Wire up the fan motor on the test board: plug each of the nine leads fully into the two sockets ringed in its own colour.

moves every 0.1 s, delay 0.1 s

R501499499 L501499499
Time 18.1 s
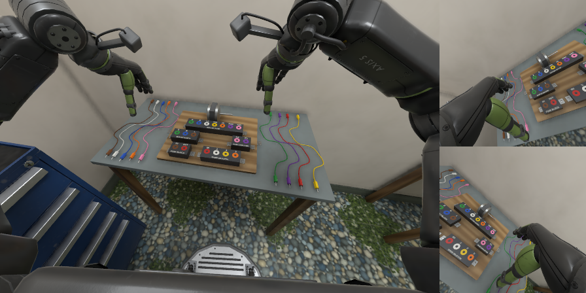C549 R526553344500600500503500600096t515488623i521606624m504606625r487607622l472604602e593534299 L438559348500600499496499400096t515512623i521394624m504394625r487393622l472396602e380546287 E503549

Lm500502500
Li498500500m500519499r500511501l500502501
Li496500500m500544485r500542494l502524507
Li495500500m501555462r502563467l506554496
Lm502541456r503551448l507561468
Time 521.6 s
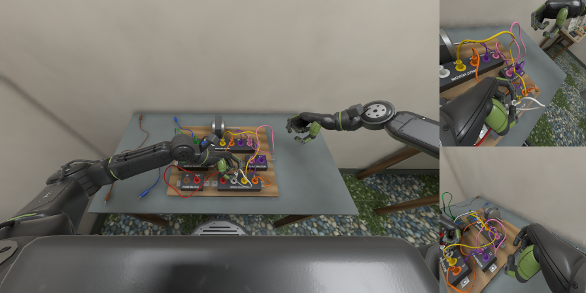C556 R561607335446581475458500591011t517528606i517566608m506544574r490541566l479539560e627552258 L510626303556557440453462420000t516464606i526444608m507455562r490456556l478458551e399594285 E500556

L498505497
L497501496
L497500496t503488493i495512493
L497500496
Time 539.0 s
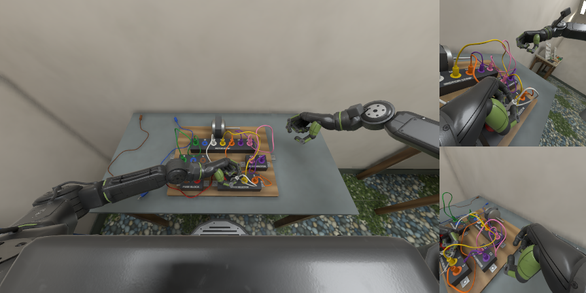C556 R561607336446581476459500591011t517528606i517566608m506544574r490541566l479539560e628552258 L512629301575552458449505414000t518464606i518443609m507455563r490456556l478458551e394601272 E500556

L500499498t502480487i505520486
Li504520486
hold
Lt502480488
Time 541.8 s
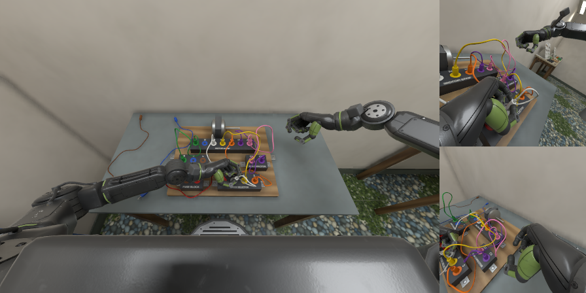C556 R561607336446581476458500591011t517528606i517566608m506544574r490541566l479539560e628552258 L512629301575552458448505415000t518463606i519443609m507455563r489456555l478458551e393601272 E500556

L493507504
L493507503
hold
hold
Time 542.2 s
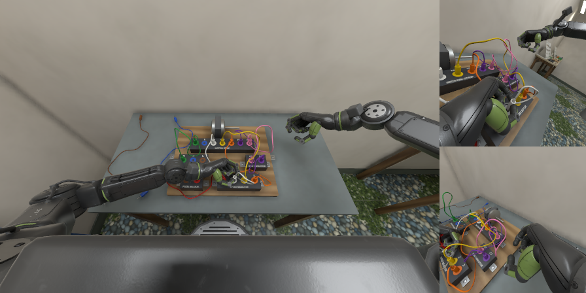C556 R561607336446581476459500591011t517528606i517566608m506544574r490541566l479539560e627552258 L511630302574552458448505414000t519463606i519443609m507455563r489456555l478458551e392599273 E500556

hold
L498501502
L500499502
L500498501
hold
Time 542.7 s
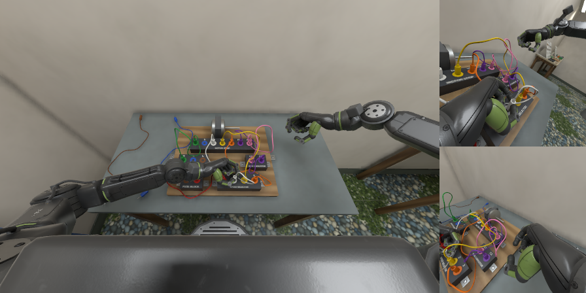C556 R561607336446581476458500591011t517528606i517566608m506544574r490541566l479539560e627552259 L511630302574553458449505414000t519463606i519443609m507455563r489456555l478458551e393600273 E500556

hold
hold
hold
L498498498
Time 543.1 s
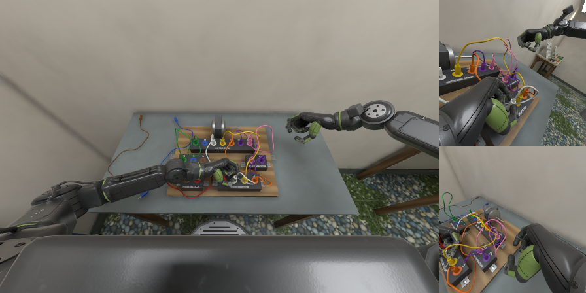C556 R561607336446581476458500591011t517528606i517566608m506544574r490541566l479539560e627552258 L511630302574552458449505414000t519463606i518443609m507455563r489456555l478458551e393600273 E500556

L496498496
hold
L497499497
hold
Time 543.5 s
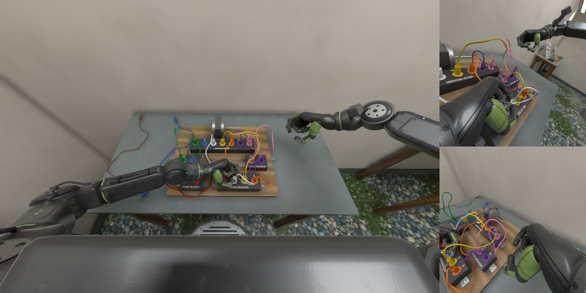C556 R561607336446581475458500591011t517528606i517566608m506544574r490541566l479539560e627552258 L511630301574552458448505415000t518463606i518443609m507455563r489456556l478458551e392600272 E500556

hold
hold
L499499499500500500500
hold
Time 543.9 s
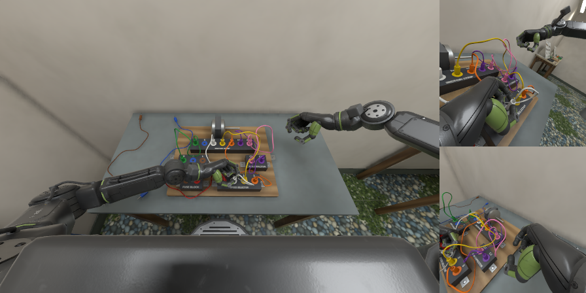C556 R561607335446581475458500591011t517528606i517566608m506544574r490541566l479539560e627552258 L511630300574553458448505415000t517463606i518443609m507455563r489456556l478458551e392600272 E500556

hold
hold
L499499499500500500500
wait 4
L499499499
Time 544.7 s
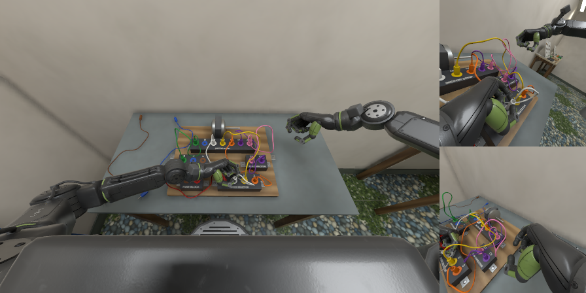C556 R561607335446581475458500591011t517528606i517566608m506544574r490541566l479539560e627552258 L511630301574553458448505415000t517463606i518443609m507455563r489456556l478458551e393600272 E500556

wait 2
Lt504475482
Lt503480487i505521485m500500502r500501502l500501501
Lt501493496i501507494m500501506r501502506l501502505
Lt500505501i499495498m500501510r501503508
Lt500507503i499493499m500501509r500501504l501502507
Lt500508503r500500502
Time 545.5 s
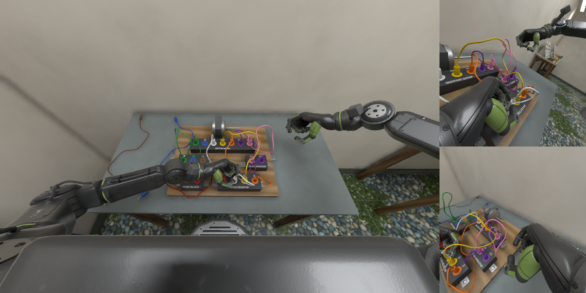C556 R561607335446581475458500591011t517528606i517566608m506544574r490541566l479539560e628552258 L511630301574553458448505415002t517465606i518440608m507457571r490459562l479460555e393600272 E500556

Lt500505500r500500502l500500505
Lt500501499l500500503
Lr500500502
L499499499500500500500t500499499i500501500r500500502l500500502
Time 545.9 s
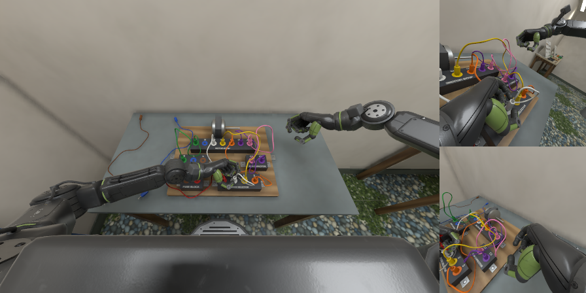C556 R561607336446581476458500591011t517528606i517566608m506544574r490541566l479539560e628552258 L511630301574553458448505415010t517471607i518436608m507457574r490459565l479461560e393600272 E500556

L498497499500500501500r500501501
L499494500502502506500l500499501
L500491501503503510500
L500490501503503510500l500500499
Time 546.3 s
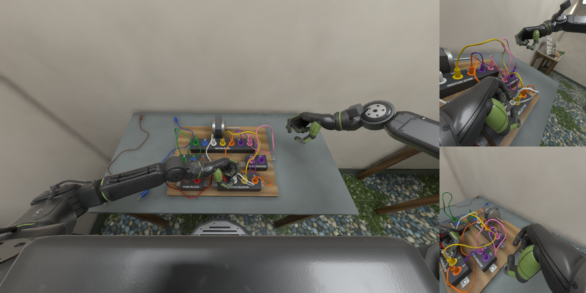C556 R561607336446581475458500591011t517528606i517566608m506544574r490541566l479539560e628552258 L511629301569559458446503416009t517470606i518436608m507457574r490460566l479461561e393600273 E500556

L500492501503502508500
L500494501502501504500l500500499
Ll500500499
hold
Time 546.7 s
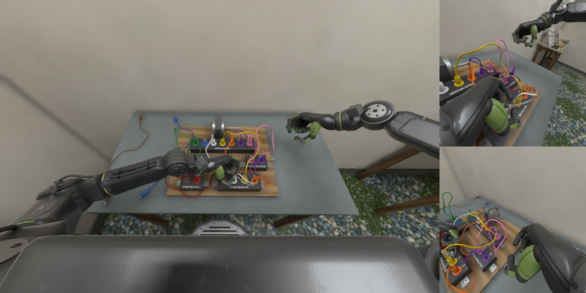C556 R561607335446581475458500591011t517528606i517566608m506544574r490541566l479539560e628552258 L511627302562566458444500417009t517470606i518436608m507457574r490460566l479461560e395599276 E500556

hold
Lt500495500i500505500
hold
Li501505500
Li501505500
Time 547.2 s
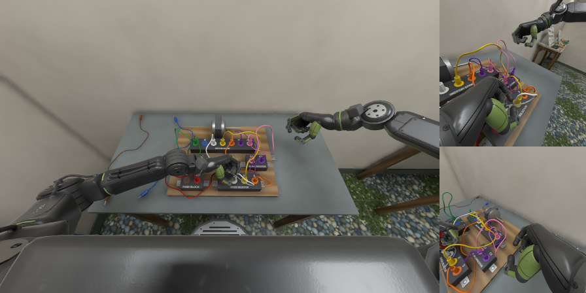C556 R561607335446581476458500591011t517528606i517566608m506544574r490541566l479539560e628552258 L511627302562566458444500417003t517466606i518440608m507457574r490460566l479461560e395599276 E500556

Lt500499500i501505500
Lt500498500i500505500
Lt500497500i500505499
Lt500497500i500505499
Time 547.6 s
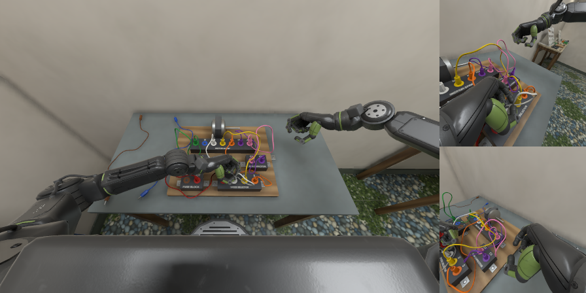C556 R561607335446581476458500591011t517528606i517566608m506544574r490541566l479539560e628552258 L511627302562566458444500417000t517464606i519446608m507457574r490460566l479461560e395599276 E500556

Lt501497498i501504497
Lt502486492i503514491m500500498r500499498l500500498
Lt503477484i505522482m500500497r500500497l501500497
Lt504474481i506524479m500500497r500500497
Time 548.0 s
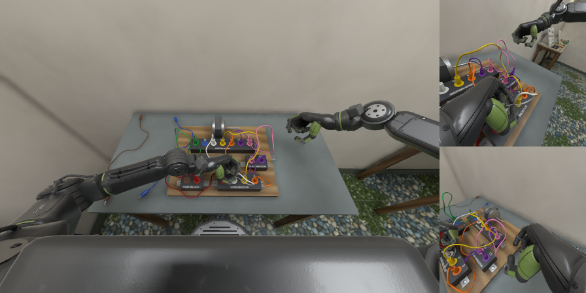C556 R561607335446581475458500591011t517528606i517566608m506544574r490541566l479539560e628552258 L511626302562566458444500417000t518464607i519447609m507457573r490460565l479461559e395599276 E500556

Lt504473480i506524478m500500497r500500497l501499497
Lt503476483i505522481m500500497r500500497
L499500499t503480487i504520485m500500497r500500497l500500498
L499501499t502484490i503516488m500500497r500500497l500500498
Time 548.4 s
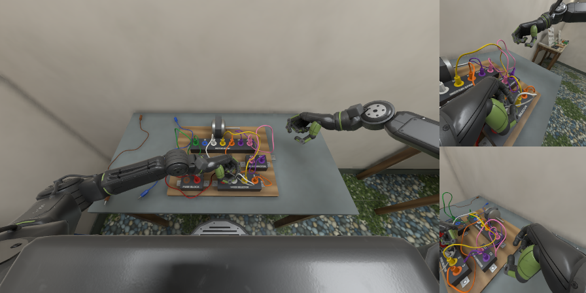C556 R561607336446581476458500591011t517528606i517566608m506544574r490541566l479539560e628552258 L511626302562566458444500417000t517464607i519447609m507457568r490460560l479460555e395599276 E500556

L499502499t503482489i504518487m500500497l500500498
L499504499t503479486i504520484m500500497r500499497l500499498
L499507499500500501500t503477484i505522482m500500497l500499498
L499509499t504475482i506524480l500499498
L498511498t504473480i506525477m500499498r499499499
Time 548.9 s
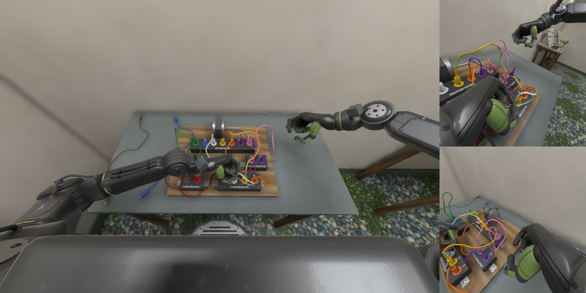C556 R561607336446581476458500591011t517528606i517566608m506544574r490541566l479539560e628552258 L511627302562566458444501417000t518464607i519447609m507457565r491459557l479459552e395599277 E500556

L498512499i506522480l500499499
L498513499t503477486i505520485m500498499r499498499
L498512499t502480488i504517488m500499500
L498514499t501483491i503515491m500500501r500499500l500500501
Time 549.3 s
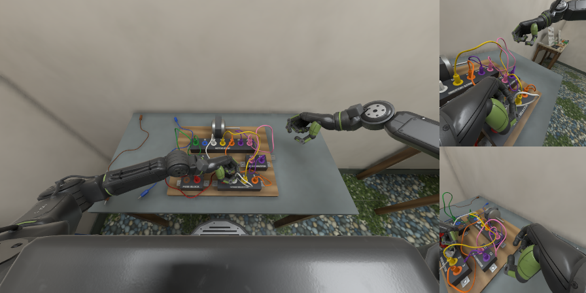C556 R561607336446581476458500591011t517528606i517566608m506544574r490541566l479539560e628552258 L511628302562566458444501417000t519461604i520452605m507455563r490458556l478458551e396599276 E500556

L498516500t501485493i502512493m500501502r500500501
L499500501500500500500t501488495i502510495m500501503r500501502l501501502
L498500500499500501500t500491497i501507497r500501503l501501502
Lt500494498i501505498m500500503l501501502
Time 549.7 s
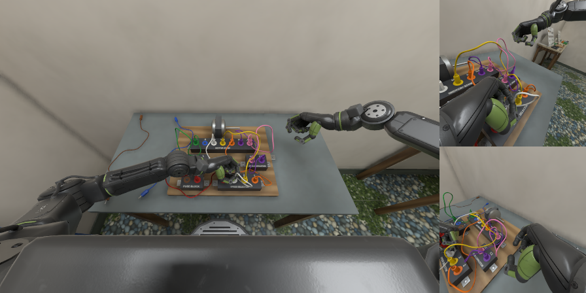C556 R561607336446581476458500591011t517528606i517566608m506544574r490541566l479539560e628552259 L511628302562567459444501417000t519461605i520451606m507456564r490458557l478458552e396599277 E500556

Lt499497499i500503499m500500503r500500503l501501502
Lm500500503r500501503l500501502
Lm499500503l500501502
L499499499t500496499
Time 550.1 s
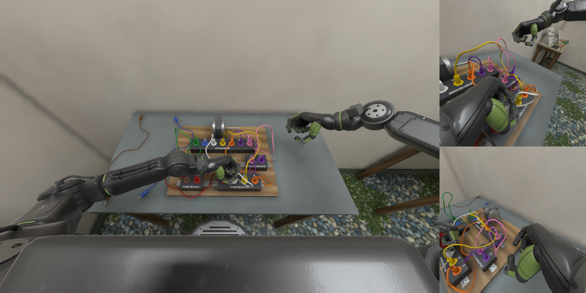C556 R561607336446581476458500591011t517528606i517566608m506544574r490541566l479539560e628552258 L511628302562566458444501417000t518462606i520451607m507456568r490459561l478460555e395599276 E500556

Lm500500502r500500501l501500501
Lr500500501
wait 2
Lt500497499i500502499r500500501l500500501
Lt500503500i499494500m500500502r500500502l500500502
Lt500510501i498485501
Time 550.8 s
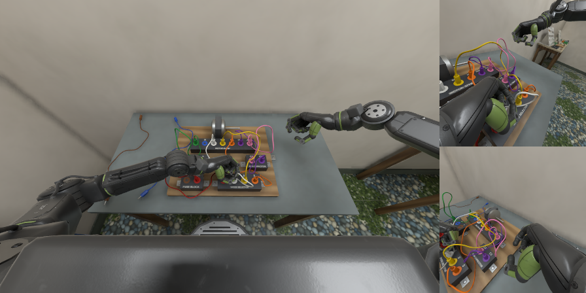C556 R561607336446581475458500591011t517528606i517566608m506544574r490541566l479539560e628552258 L511628302562566458444501417000t518462606i519451607m507456571r490459563l479460557e395599276 E500556

Lt500513500i498482500m499500502r500500502l500500502
Lt500512500i498486500m499500502r500500502
L499499499t499506500
Lt500501500i500498500
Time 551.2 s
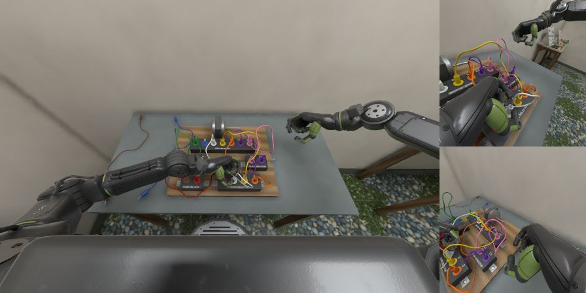C556 R561607335446581475458500591011t517528606i517566608m506544574r490541566l479539560e628552258 L511628302562566458444501417016t517475606i517432607m506457573r490459566l478460559e395599276 E500556

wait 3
L499498499
L498497499
L497494500500500501500
L495487501
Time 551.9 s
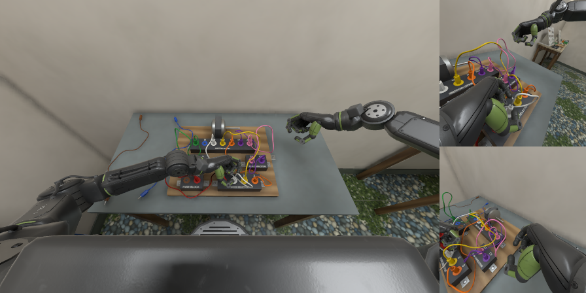C556 R561607335446581476458500591011t517528606i517566608m506544574r490541566l479539560e628552258 L511628302562566458444501417016t517475606i517431608m506456574r490459566l478460559e395599276 E500556

L491479504501499501500
L488471506501497502500
L485466510502493504500
L482464516504489507500
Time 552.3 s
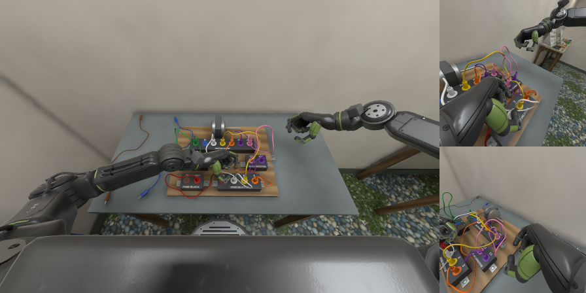C556 R561607335446581475458500591011t517528606i517566608m506544574r490541566l479539560e628552258 L507619304561568460446500416016t517475606i517431608m506456574r490459566l478460559e393596277 E500556

L480463522505485510500
L477464528505481513500
L473466532504479515500
L469469532503478516500
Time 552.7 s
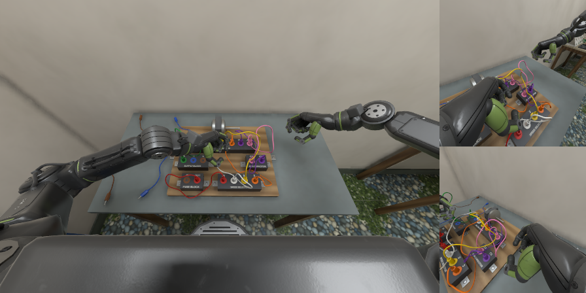C556 R561607335446581475458500591011t517528606i517566608m506544574r490541566l479539560e628552258 L499604315557579478466499406016t517475606i517431608m506456574r490459566l478460559e392589283 E500556

L464473529502478517500e504471524
L459478523501478517500e500470519
L455484517499478517500
L451490510498478517500
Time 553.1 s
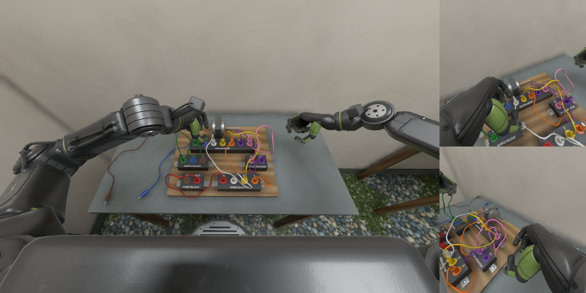C556 R561607335446581475458500591011t517528606i517566608m506544574r490541566l479539560e628552258 L482593328540592498499498400016t517475606i517431608m506456574r490459566l478460559e393577292 E500556

L448495504496477517500e493476504
L447501498494478517500e487468500
L447507493493478517500e483465496
L448513487492478516500e484468493
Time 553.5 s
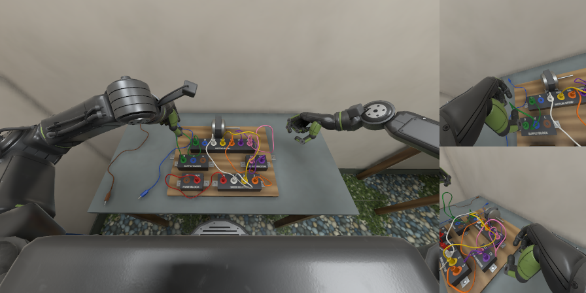C556 R561607335446581475458500591011t517528606i517566608m506544574r490541566l479539560e628552258 L460590331516599502533496406016t517475606i517431608m506456574r490459566l478460559e389566294 E500556

L451518481490478515500e486473492
L454522476489478514500e487469492
L458526471488478512500e491469493
Re500499501 L464529466487478511500e495477496
